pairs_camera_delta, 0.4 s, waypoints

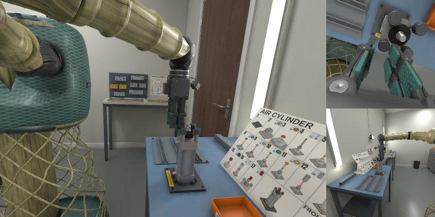R 43 44 517, -6 97 23, 19 23 -95, 26. Base. Camera 376, 6 -97 -22

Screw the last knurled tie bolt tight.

position x=+4 y=+2 z=-8 rotation rx=+1.8 ry=-29.2 rz=-6.7 grip=-14 | base forward=+0 left=+0 turn_left=+0.0
